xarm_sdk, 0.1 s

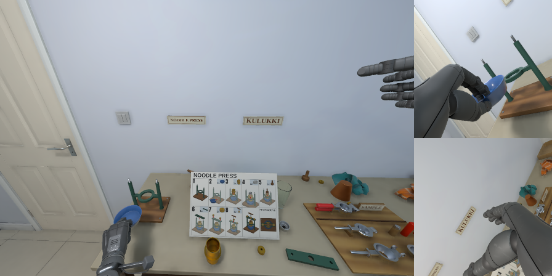R 352 -298 695, 87 45 -21, 43 -89 -15, 96, tips 15 -12 123, 21 106 124, 4 106 125, -13 107 122, -28 104 102. L 439 325 139, 67 26 -69, -64 -27 -72, 0, tips 16 -40 124, 24 -56 126, 7 -55 125, -10 -43 56, -22 -42 51. Base. Camera 83 2 694, 92 2 -40, 2 -100 0
right.set_servo_cartesian([351.8, -298.3, 695.0, -144.5, -74.9, -9.0])
right.set_gripper_position(850)
right.move_thumb(14.9, -12.0, 123.1)
right.move_index(21.1, 105.7, 124.2)
right.move_middle(3.9, 106.3, 125.3)
right.move_ring(-12.5, 106.7, 121.6)
right.move_little(-28.1, 104.4, 102.2)
left.set_servo_cartesian([439.5, 325.4, 138.7, -133.8, -0.9, -67.6])
left.set_gripper_position(4)
left.move_thumb(15.7, -39.9, 124.4)
left.move_index(23.8, -56.1, 126.0)
left.move_middle(6.9, -54.6, 125.0)
left.move_ring(-10.0, -43.3, 56.0)
left.move_little(-21.8, -41.6, 50.7)
base.move(0.0, 0.0, 0.0)

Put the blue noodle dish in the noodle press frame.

right.set_servo_cartesian([351.9, -298.4, 695.0, -144.6, -74.8, -8.9])
left.set_servo_cartesian([440.0, 323.5, 92.3, -131.8, -0.5, -74.1])
left.set_gripper_position(0)
left.move_thumb(17.1, -49.1, 121.4)
left.move_index(22.7, -50.7, 124.3)
left.move_middle(6.2, -48.4, 122.0)
left.move_ring(-10.2, -43.1, 55.9)
left.move_little(-21.3, -41.6, 50.6)
